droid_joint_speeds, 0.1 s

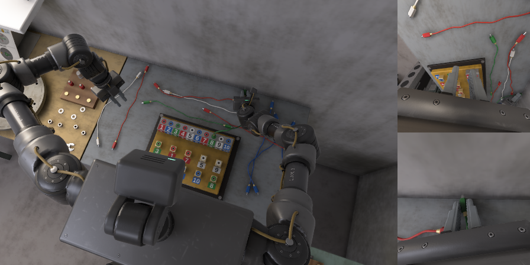R joints 62 9 -126 59 5 -37 -67, 678 -76 15, 78 20 -60, 25 -97 0, 13. L joints 78 64 -93 108 -73 8 18, 412 380 197, -13 -28 -95, 91 -42 0, 21. Torso joints 896. Base. Camera 83 -101 1238, 27 13 -95, 32 -95 -4

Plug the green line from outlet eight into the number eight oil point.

[0.19, 0.18, 0.16, 0.55, -0.25, -0.33, 0.04, 1.00, 0.00, 0.01, 0.00, 0.02, 0.00, -0.01, 0.01, 0.81, 0.001, 0.000, 0.000, 0.00]
